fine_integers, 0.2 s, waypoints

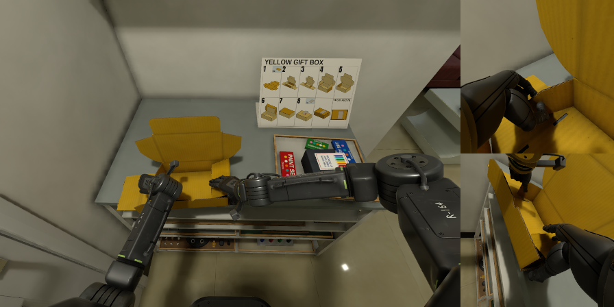R 449 14 818, 1 7 -100, 73 68 6, 81, tips 3 15 105, 22 111 91, 14 120 94, -11 108 93, -27 96 80. L 530 276 793, 47 1 -88, -16 -98 -9, 0, tips 18 -30 90, 17 -42 91, 6 -38 53, -9 -36 47, -18 -35 42. Base. Camera 127 -1 1456, 63 0 -78, 0 -100 0
44886,1390,81757,-12435,-28618,-1138,8060,278,1479,10519,2209,11130,9120,1408,11975,9384,-1071,10762,9309,-2671,9600,7991,53002,27596,79277,-29866,2761,-7378,0,1846,-2985,8999,1652,-4179,9098,590,-3781,5302,-856,-3596,4714,-1826,-3527,4244,0,0,0

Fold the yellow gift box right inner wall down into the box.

45649,133,81700,-9875,-29522,-804,8060,274,1482,10518,2106,11503,8743,1543,11823,9487,-1281,10276,9587,-2657,9550,7956,53024,27714,78745,-29885,2699,-7300,37,1862,-4591,8193,1945,-2686,7824,587,-3735,5327,-905,-3543,4690,-1765,-3457,4309,-6,-4,-3
